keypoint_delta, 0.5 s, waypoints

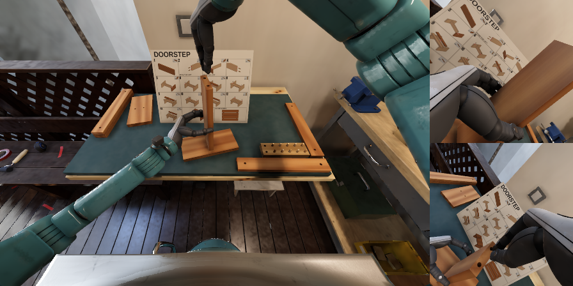R -23 157 366, 0 100 0, -43 0 90, 0, tips 14 39 125, 17 50 125, 6 43 74. L -29 340 364, 97 -1 26, 26 1 -97, 68, tips 16 -5 125, 21 -88 125, 4 -89 125. Base. Head 0 52. Camera 508, 0 78 62, 100 0 0

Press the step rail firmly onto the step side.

R502529499499500501499500501t500504499i499502500m500500499 L500505500496502514504503486t499455490i499531496m500516498 B500500500 E500499
